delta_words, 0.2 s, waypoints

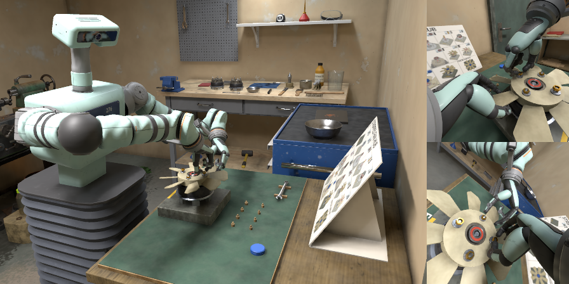R -45 443 1002, 0 100 -2, 65 2 76, 6, tips 15 27 90, 15 53 92, 6 37 55. L -22 463 1073, -46 76 -45, -70 0 71, 20, tips 13 -16 105, 12 -62 106, 5 -36 62. Base. Camera 583, -1 32 95, 100 4 0

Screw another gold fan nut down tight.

R down 1 tipaway 1 ccw 27 tipleft 1 open 1t500500500i500500500m499500505 L right 0 tipaway 0 close 3t500499500i500502500m500500499
